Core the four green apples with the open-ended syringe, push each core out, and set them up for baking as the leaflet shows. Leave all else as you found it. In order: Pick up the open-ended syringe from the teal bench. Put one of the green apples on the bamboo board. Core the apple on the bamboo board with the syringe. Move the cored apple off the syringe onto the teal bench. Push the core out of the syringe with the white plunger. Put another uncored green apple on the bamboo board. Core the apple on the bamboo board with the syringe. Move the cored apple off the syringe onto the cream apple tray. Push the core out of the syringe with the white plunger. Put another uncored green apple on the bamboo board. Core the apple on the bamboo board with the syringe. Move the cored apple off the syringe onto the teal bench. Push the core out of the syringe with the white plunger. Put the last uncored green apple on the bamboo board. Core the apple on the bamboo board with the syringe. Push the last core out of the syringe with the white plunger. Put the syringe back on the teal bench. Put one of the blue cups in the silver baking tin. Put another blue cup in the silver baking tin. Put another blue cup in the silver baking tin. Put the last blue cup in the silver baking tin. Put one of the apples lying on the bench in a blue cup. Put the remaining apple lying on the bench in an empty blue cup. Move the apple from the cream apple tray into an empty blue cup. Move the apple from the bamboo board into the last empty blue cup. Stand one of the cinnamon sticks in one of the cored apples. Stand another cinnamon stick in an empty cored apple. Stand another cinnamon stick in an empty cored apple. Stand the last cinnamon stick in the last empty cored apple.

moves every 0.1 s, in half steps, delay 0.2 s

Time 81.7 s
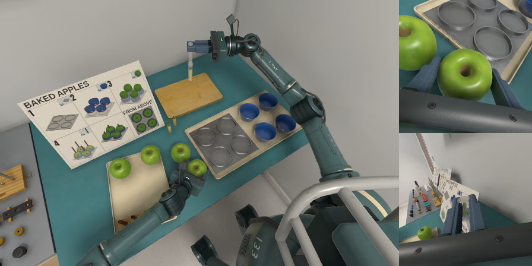C560 R492608396400499494494500600012e596635348 L503687318538558573589499455076e432636226

L502502499500500500516
hold
L500500500
hold
L500486500
L500456500501500502500
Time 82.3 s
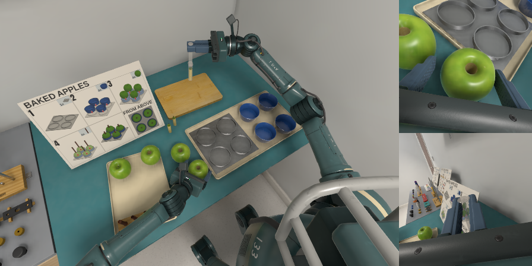C560 R492608396400499494494500600012e596635348 L503687318538558573589499455092e432637226

L493436504501498502460e506448494
L484438512501494502460
R491504489 L476448522500490500464
R473514467 L467454527500488500500
R454526444500498500500 L462464533500486500500
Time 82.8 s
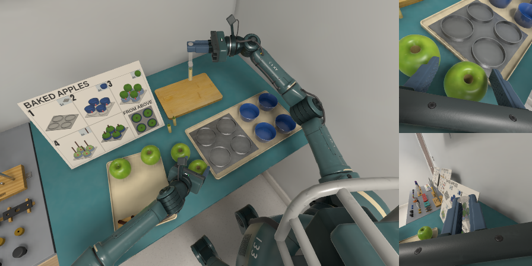C560 R493608396400499494494500600012e596636348 L501676319536557574590500456077e432628224

R439542425 L452478541500484500500e504484507
R429546412502498499500 L446490545500480500500e503492512
R426542407 L444494546500478500500e505494516
R426538407500498500500 L444494546500478500500
R427540409500496500500 L442492547500478500500
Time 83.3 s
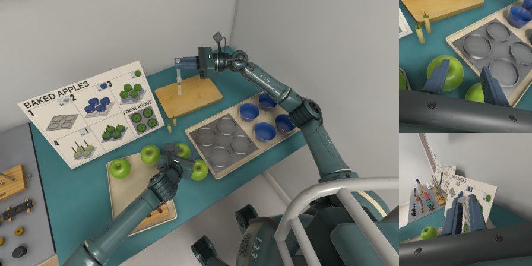C560 R480616380400500493493500600012e597641348 L490668328525558578595500470050e433623225

R436542419 L444492546500480500500
R452548438 L448494546500480500500
R471554464 L450494545501480502500
R488556484 L452494544501482502500e509494525
R497546495 L457496548500484500486e511492529
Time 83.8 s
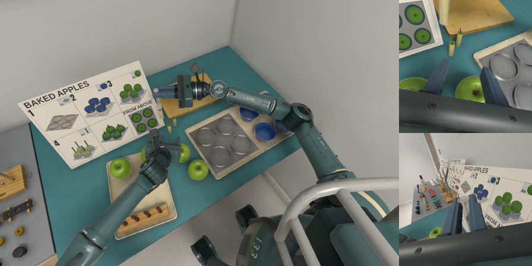C560 R463628358400500491491500600012e590644347 L475666340510558581599499488050e435623231

R500524500 L467500553500488500500e515496540
L477508559500490500500
L489510558
L497510544500498500464
L499504522
